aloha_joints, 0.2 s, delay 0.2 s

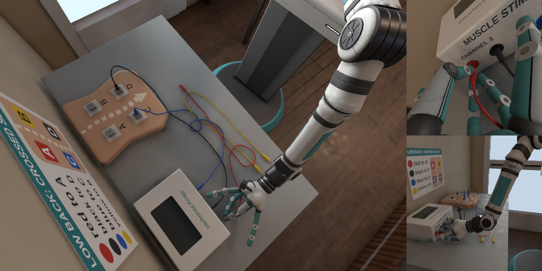R joints -33 79 76 -127 50 -20, 758 273 44, 91 -14 -39, -39 7 -92, 7, tips 0 -15 147, 96 -32 142, 6 7 147, -7 7 147, -97 -31 141. Torso joints 760. Base. Camera 828 105 804, -29 -10 -95, -64 76 11
[-0.579, 1.382, 1.327, -2.216, 0.873, -0.356, 0.04, 0.000, -0.015, 0.147, 0.096, -0.032, 0.142, 0.006, 0.007, 0.147, -0.007, 0.007, 0.147, -0.097, -0.031, 0.141, 0.760, 0.000, 0.000, 0.000]

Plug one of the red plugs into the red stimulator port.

[-0.571, 1.391, 1.310, -2.219, 0.865, -0.362, 0.00, 0.000, -0.010, 0.144, 0.096, -0.032, 0.142, 0.002, 0.003, 0.144, -0.001, 0.002, 0.143, -0.097, -0.031, 0.141, 0.760, 0.000, 0.000, 0.000]
